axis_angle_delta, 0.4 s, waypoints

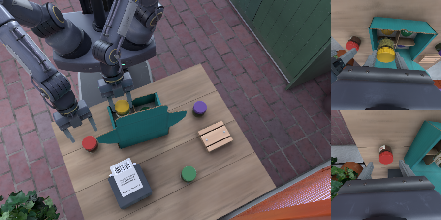R 532 -105 103, 38 14 -91, -34 94 0, 75. L 466 44 138, 41 6 -91, -14 99 1, 51. Base. Camera 901 82 1073, -39 11 -92, 19 98 4

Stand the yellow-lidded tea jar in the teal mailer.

right position: 1.0 0.4 -2.7; rotation: -1.00 -0.03 -0.03 0.1
left position: -0.1 0.1 -3.5; rotation: 0.10 -0.40 0.91 0.1; gripper: 4.2
base: 0.0 0.0 0.0
